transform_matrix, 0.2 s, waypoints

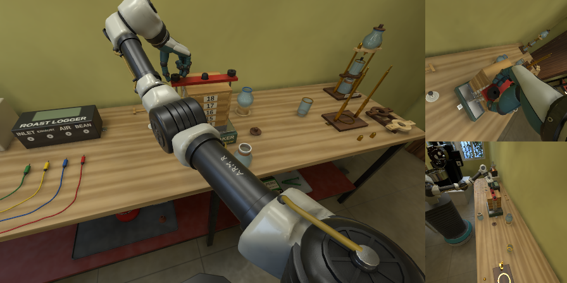R 650 -405 298, 0 0 -100, 9 -100 0, 45, tips 15 16 124, 23 76 125, 6 77 125, -10 41 66, -22 39 59. Base. Head -42 40. Camera 100 -60 602, 51 -51 -69, -67 -74 6
matrix: 0.996 0.090 0.001 0.650 0.090 -0.996 -0.001 -0.405 0.001 0.001 -1.000 0.298; gripper: 0.045; thumb: 0.015 0.016 0.124; index: 0.023 0.076 0.125; middle: 0.006 0.077 0.125; ring: -0.010 0.041 0.066; little: -0.022 0.039 0.059
base: 0.000 0.000 0.000
head: -0.733 0.698

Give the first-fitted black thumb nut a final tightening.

matrix: 0.942 0.336 0.000 0.649 0.336 -0.942 0.000 -0.406 0.000 0.000 -1.000 0.297; gripper: 0.046; little: -0.021 0.039 0.059
